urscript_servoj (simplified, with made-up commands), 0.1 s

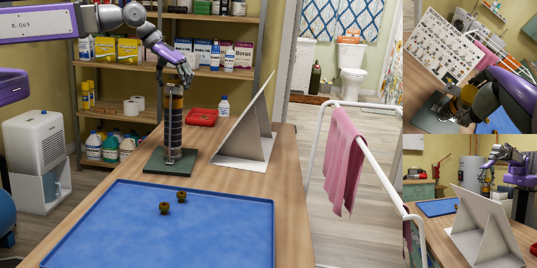R joints -21 97 20 -7 -60 21, 624 222 268, 0 10 -100, 100 7 1, 68, tips 15 6 122, 21 89 123, 4 89 123, -12 89 120, -28 88 105. Torso joints 705. Base. Camera 908 -838 503, -17 92 -34, 98 19 5
servoj([-0.3688, 1.6921, 0.020, -0.1250, -1.0405, 0.3626])
rq_move(69)
set_thumb([0.015, 0.006, 0.122])
set_index([0.021, 0.089, 0.123])
set_middle([0.004, 0.089, 0.123])
set_ring([-0.012, 0.089, 0.120])
set_little([-0.028, 0.088, 0.105])
set_torso([0.705])
set_base([0.000, 0.000, 0.0000])

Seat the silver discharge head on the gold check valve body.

servoj([-0.4174, 1.7209, 0.031, -0.2352, -1.1049, 0.3787])
rq_move(72)
set_thumb([0.015, 0.007, 0.122])
set_middle([0.004, 0.088, 0.123])
set_ring([-0.013, 0.088, 0.119])
set_little([-0.028, 0.088, 0.104])
set_base([0.000, 0.000, 0.0002])
